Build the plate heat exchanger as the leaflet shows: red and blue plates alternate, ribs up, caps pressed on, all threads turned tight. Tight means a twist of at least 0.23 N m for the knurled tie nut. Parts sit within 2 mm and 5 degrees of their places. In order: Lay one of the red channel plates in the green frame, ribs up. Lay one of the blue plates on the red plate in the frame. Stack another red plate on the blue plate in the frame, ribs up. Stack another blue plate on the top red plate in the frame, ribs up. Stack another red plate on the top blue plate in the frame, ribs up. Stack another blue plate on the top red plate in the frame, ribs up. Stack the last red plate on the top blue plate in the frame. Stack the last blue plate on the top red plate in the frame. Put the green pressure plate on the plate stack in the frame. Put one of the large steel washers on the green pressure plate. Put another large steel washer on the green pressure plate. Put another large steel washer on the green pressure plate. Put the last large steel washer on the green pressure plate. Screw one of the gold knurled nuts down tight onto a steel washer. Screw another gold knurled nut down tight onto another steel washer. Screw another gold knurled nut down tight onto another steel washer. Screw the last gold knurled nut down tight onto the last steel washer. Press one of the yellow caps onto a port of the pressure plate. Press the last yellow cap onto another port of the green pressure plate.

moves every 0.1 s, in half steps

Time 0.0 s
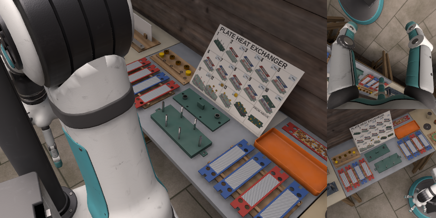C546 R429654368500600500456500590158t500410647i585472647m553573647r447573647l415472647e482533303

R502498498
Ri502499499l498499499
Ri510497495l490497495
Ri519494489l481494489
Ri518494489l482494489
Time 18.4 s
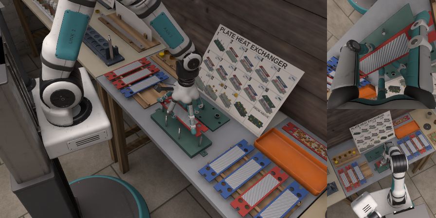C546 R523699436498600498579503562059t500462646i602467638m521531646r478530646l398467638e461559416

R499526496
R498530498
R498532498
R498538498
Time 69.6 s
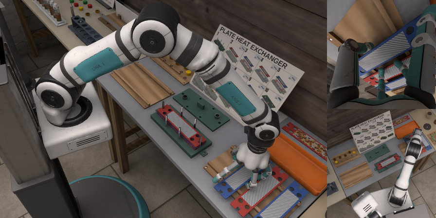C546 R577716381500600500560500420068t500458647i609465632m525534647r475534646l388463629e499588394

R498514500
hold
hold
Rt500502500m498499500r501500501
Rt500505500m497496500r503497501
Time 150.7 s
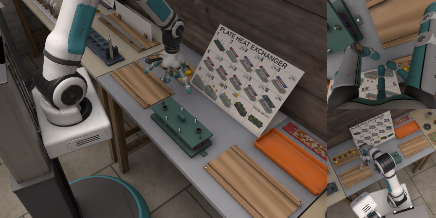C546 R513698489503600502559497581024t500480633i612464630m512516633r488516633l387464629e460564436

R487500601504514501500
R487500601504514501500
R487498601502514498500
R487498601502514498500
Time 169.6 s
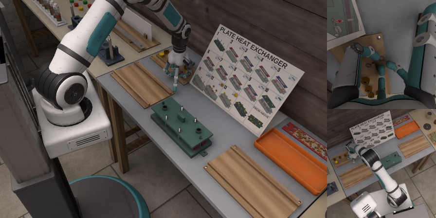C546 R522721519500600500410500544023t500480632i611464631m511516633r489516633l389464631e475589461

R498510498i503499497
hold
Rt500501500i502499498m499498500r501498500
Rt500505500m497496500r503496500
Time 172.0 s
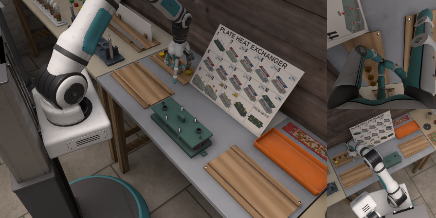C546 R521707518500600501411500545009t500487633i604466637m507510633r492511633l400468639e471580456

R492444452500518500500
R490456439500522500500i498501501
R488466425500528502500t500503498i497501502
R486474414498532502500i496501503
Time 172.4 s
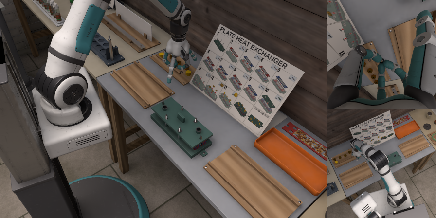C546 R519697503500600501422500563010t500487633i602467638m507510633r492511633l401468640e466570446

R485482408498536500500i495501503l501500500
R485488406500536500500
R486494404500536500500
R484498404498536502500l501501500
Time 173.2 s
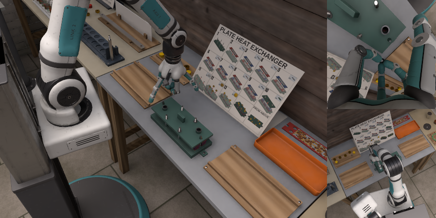C546 R512695461500600501467499594010t500487633i598468640m508510633r492511633l403469640e455558424

R484500404498536500500
R485500406500536500500
R485508410500534502500
R487518421498530502500m498499499r503498498
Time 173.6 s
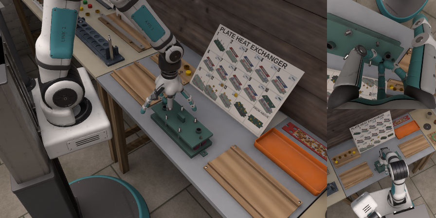C546 R509696441500600501493499600010t500487633i598468640m508510633r492511633l403469640e450555415

R493526448498520500500
R496530475498510500500
R497520491
hold
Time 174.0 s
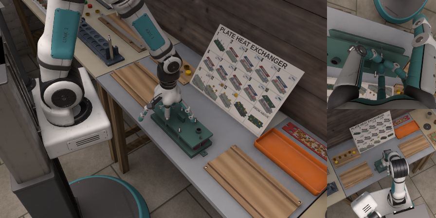C546 R508701437500600500500500600010t500488633i598468640m507511633r492511633l403469640e453556415

hold
hold
R500502498
R500508498
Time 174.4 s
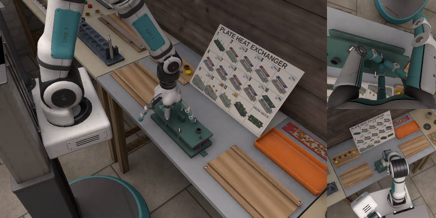C546 R508702436500600500500500600010t500488633i598468640m507511633r492511633l403469640e453556415

R500510498
R500508498
Rt500502498r504498496
hold
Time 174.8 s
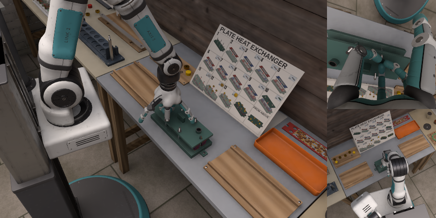C546 R508703436500600500500500600010t500488632i598468640m508511633r493511633l403469640e455557416

hold
R498504498
R498510498m497499498r502497498
R498514498
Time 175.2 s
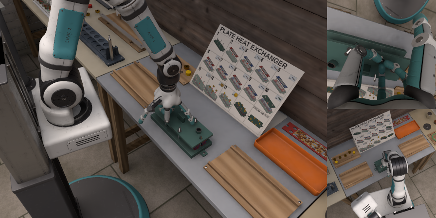C546 R508705436500600500500500600010t500487632i598468640m508511633r493511632l403469640e456557416

R500516498t500502499m498499499r502498499
Rt500501500m499500500r501499500
Rt500499500m501500500r500501500
Rm501501500
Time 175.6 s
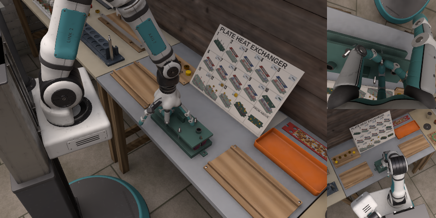C546 R508707436500600500500500600010t500487633i598468640m508511633r493511633l402469640e458558417

Rt500498500
Rt500498500m501502500r499502500
Rt500496500m502503500r498503500
Rt500496500m502503500
Rr498502500
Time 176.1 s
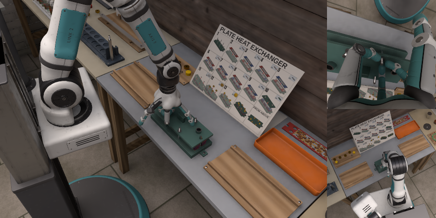C546 R508707436500600500500500600017t500483633i598468640m510513633r492514633l402469640e458558417

Rl501500501
hold
hold
R498482498
R498460498l501500501
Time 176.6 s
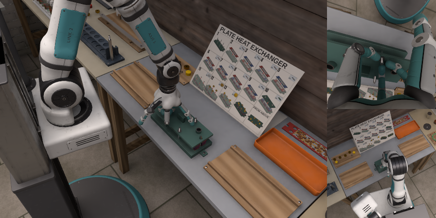C546 R508705436500600500500500600020t500482633i598468640m511514633r490515633l403469641e456557416

R500432500i504499497m500501500l496499498
R498410502i509497494l490497493
R493402515502498500500i511497492r499500500l488496492
R486406532504496501500t500499500i509497493m501501499r498501500l489496492
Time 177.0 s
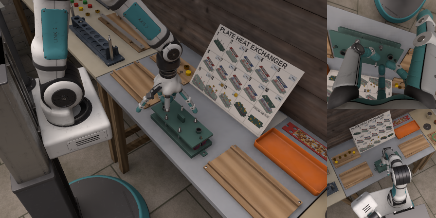C546 R508687438500600501500499600020t500482633i605466636m511515633r490515633l395466636e441553410

R480428559508492501500t500495500i507498494m503504499r496504500l493497494
R474452581510490502500t500492500m505506500r495507500
R472476595510488502500t500489500i503499497m506508500r494509500l498499498
R477492602510488502500t500489502m507509502r493509502l496499496
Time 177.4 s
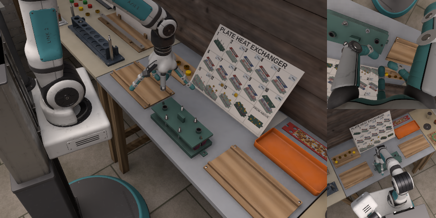C546 R502676455500600506493494600034t500474633i611464630m515520633r486520632l391464632e433552408

R488500606512488502500t500489506m507510506r493510506l496499496
R502500608512490502500t500489510m507509509r493509509
R513500606510490502500t500489512i501500500m505507510r495507510
R521502605510492502500t500492508m504506508r496506508l497499497
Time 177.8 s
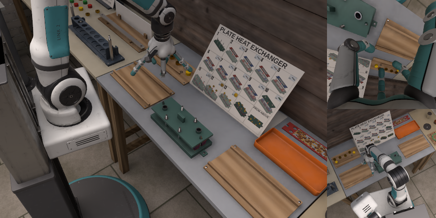C546 R502675478498599513485487598062t500460643i613463629m523531641r477532641l389464631e441554416

R527502604510492502500m503504505r497504505
R532500601508492501500m502503503
R536500599508492501500
R540500600508494501500
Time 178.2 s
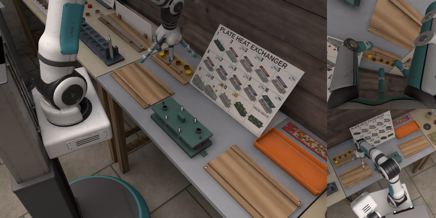C546 R509676501496598517479482596072t500456647i613463629m526536646r474536646l389464630e452558429

R542500598508494501500r500500501
R542500598508494501500
R541504596508494501500
R539512594508494499500
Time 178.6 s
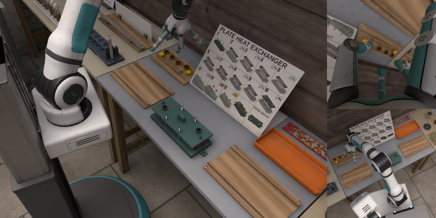C546 R518676524494597521475478594072t500456646i613464629m526536647r474536647l388464630e462567443

R535528579508494499500
R526546561506496501500
R515568533
R504586511
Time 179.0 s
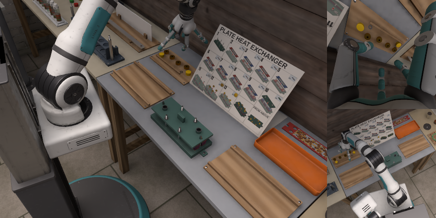C546 R524686538492597524472475593072t500456646i613464629m526536647r474536647l388464630e470578454

R500594500502500498500
R501594496
R501574496
R499548496
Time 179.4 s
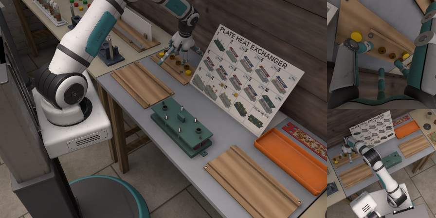C546 R525706538492597525472474592072t500456646i613464629m526536647r474536647l388464630e475587459

R499522496
hold
hold
hold
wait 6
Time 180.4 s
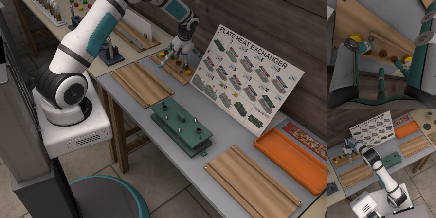C546 R525709538493597525472474592072t500456646i613464629m526536647r474536647l388464630e476588460

R498508502
R495520503
R496526501
R498526500
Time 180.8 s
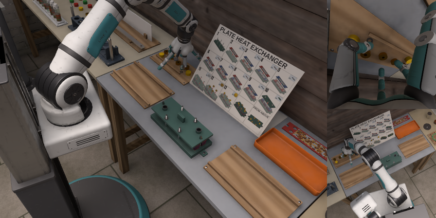C546 R524713539492597525472474592072t500456646i613464629m526536647r474536647l388464630e476590461

R500518500
R500510498
R502504490
R505504483
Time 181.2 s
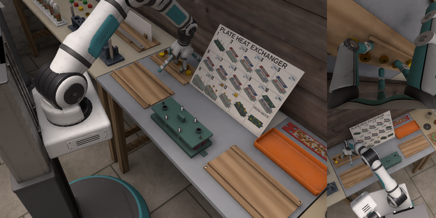C546 R524716538493597525472474592071t500458646i613464629m526536647r474536647l388464630e477592462

R506502475
R505500470t500496502
R493500468t500495502
R482502473
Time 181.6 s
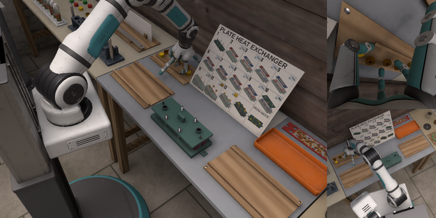C546 R525716533493597525472474592070t500459646i613464629m526536647r474536647l388464630e477589459

R471502479t500494502
R468502486t500494501
R473500491t500493501
R480496497
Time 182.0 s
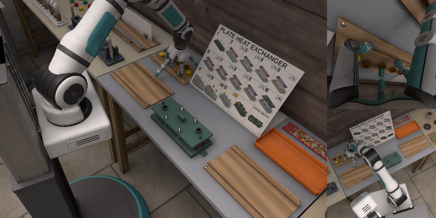C546 R520716531493597525472474592072t500456647i613464629m526536647r474536647l388464630e475586458

R488488498t500497501
R496482497t500501500
R498484498t500503500
Rt500503499
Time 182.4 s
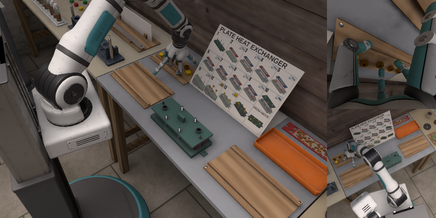C546 R519713531493597525472474592074t500454647i613464629m526536647r474536647l388464630e474584458

hold
hold
R501486496500496500500
R501476494498490500500t500502498m499498498r501499497l499500499
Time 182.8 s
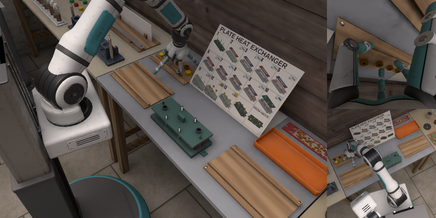C546 R519712531492597524470474592072t500456646i613464629m526536647r474536647l388464630e473584457

R504478490494482497500t500505494m497496494r503496493
R504488488492474497500t500508491m495493490r505493490
R504496488492468497500t500510488m494492488r506492488
R502498486493466495500t500511491m494492491r506492492
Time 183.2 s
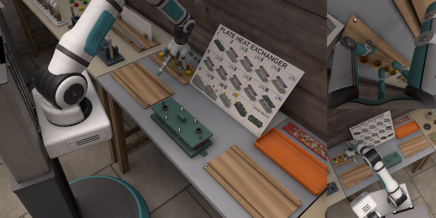C546 R520710528490598517451480585052t500466635i613464629m520527635r481527635l389464631e474584457

R502498486493466495500t500510495m494492495r506492495
R502498486493466495500m494491499r506491499
R504498487493466493500m497495500r503495500
R504498487493466493500t500502500m497496500r503496500
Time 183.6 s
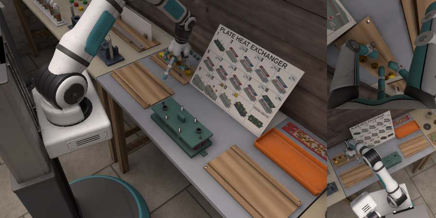C546 R520710526491599509429487570033t500474633i613464629m514519633r486519633l389464631e474585458

R502498486493466493500t500504500m497496500r503496500
R502498486493466493500t500506500
R502496486493466491500t500503499i499500501m499498499r501498499l499499499
R502500486495468491500t500501500i500499500m499499500r500499500l498499498
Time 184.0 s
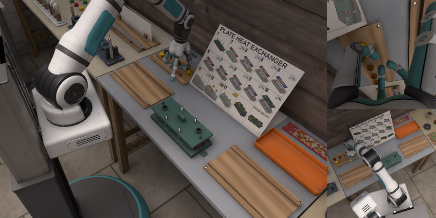C546 R521710523496600503413495549025t500479632i613464629m512516633r488516633l389464631e473585459

R502508486495470491500m499499500
R502518488497472493500t500502500i500500499
R501528492499482496500t500502500
R501532494498492498500i501500499
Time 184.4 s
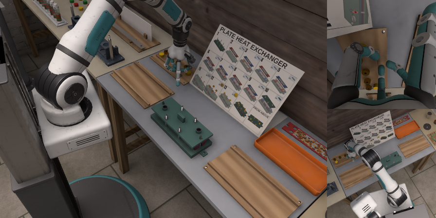C546 R522715521500600500406500534023t500480632i610464632m511515633r488516633l388464630e473586460

R499520496
Ri502499498
Ri504499496
hold
hold
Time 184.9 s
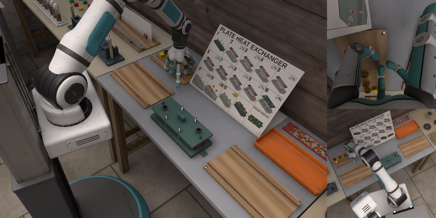C546 R522717521500600500406500533023t500480632i610464631m511515633r488516633l388464630e473587461

R500488498t500499500m501502500r500501500
R498476500502500500500t500495500m503505500r498504500
R496464501503502505500t500492500m505507500r496507500
R493458503503504509500t500489500m507509500r494509500
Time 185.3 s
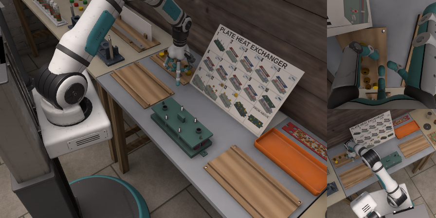C546 R522712521499600501406498534031t500476633i611464631m513519633r487519633l388464630e473585459

R492464509506508513500t500489503m507509503r493510503
R490478512507510519500t500489507m507510507r492510507
R490490512509510522500t500490511m505507509r494507509
R490498511509508520500t500491511m504506509r496506509
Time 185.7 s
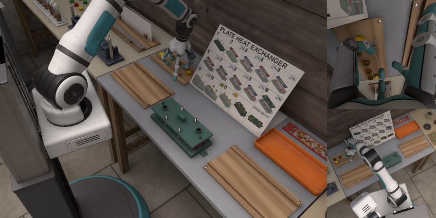C546 R519707524486599506410485540058t500463639i611464631m521530639r478530639l388464630e474585458

R490500509508508515500m504506508r496505508
R491500507506506511500m503504505
R495504503505504507500r498502502
R498506500
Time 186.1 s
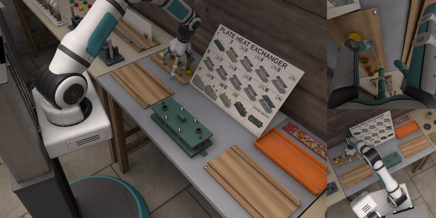C546 R517708526478597511413475543071t500457647i611464631m526536647r474535647l388464630e476587458

R498504498t500499500
hold
hold
hold
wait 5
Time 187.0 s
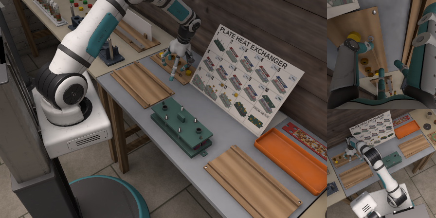C546 R517709527477597512413475543072t500456647i611464631m526536647r474535646l388464630e477587458

R498508498
R496518497
R496524497
R498524498
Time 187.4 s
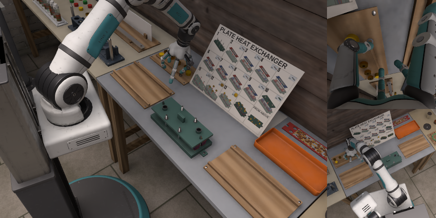C546 R517713526477597512413475543072t500456647i611464631m526536647r474535646l388464630e477589459

R498520498
R498512498
R497504495
R491502490
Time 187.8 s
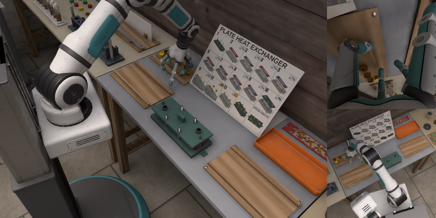C546 R517716526478597512413475543071t500457646i611464631m526536647r474535646l388464630e478590460

R482502485500500502500
R477502482t500498501
R478498486
R483494491
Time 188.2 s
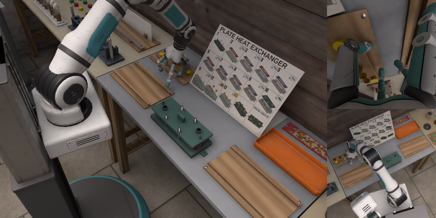C546 R513715524477597511413475543072t500456647i611464631m526536647r474535646l388464630e476588459

R491488494
R497482495t500499500
R498484498t500500499
hold
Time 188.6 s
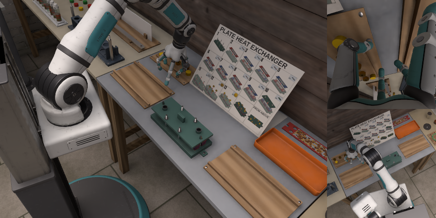C546 R512713524477597511414474543072t500455647i611464631m526536647r474535646l388464630e475586458

R500498498t500501500
hold
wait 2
R498492498
R501486496500500498500
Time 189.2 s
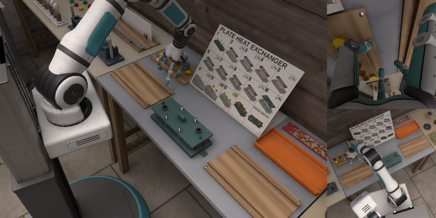C546 R512712524477597511413474543072t500456647i611464631m526536647r474535646l388464630e475586458

R505482495499500494500
R509482493495500491500t500502498i502499498m499499498r501499498
R513488492494500489500t500505494m497496494r503496494
R518494491494498487500t500508490m495493490r505493490
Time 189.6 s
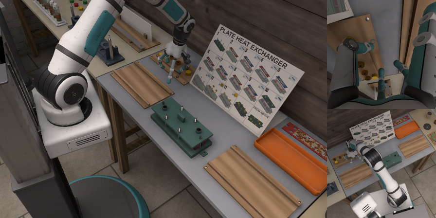C546 R515710522484598508412482544065t500460643i611464631m523533643r476533643l388464630e474584457

R520498489492498485500t500510488m494492488r506492488
R520502487493500483500t500510491m494491491r506492491
R520508489492500485500t500509495m494491495r506492495
R518512489492500487500m494491499r507491499
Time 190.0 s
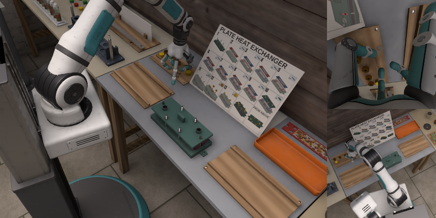C546 R520711520495600502410495544040t500472633i611464630m516522633r483523632l388464630e473584458

R512518492496500489500m497495500r504494500
R507522495497500491500t500503500m497496500r503496500
R503520496t500505500m497497500r502497500
R500514498t500506500
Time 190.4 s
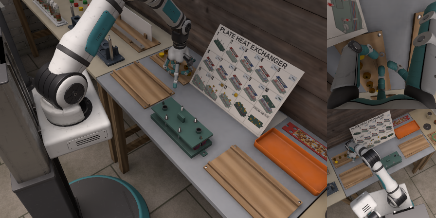C546 R522716519500600500410500544028t500477633i611464630m512517633r487517633l388464630e473586460

R498506498t500505500
Rt500501499i500500499m498497498r502498499
Rt500501500i501500499m500499499r501499500
Ri502500498
Ri503499498
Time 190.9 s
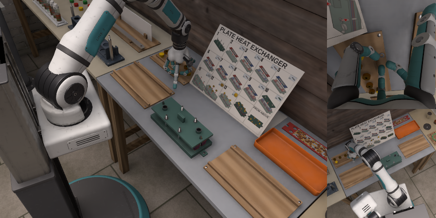C546 R522717519500600500410500544023t500480632i610464632m511515632r489516633l388464630e473586460

Ri504499496
Ri503499497
hold
R500500498
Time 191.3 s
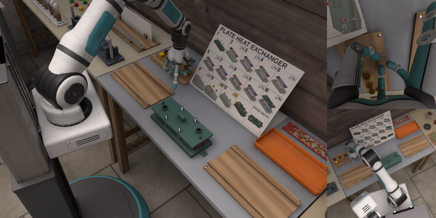C546 R522717519500600500410500544023t500480632i613463629m511515632r489516633l388464630e473586460

R500512498
R499522496
R498524498
R498520498
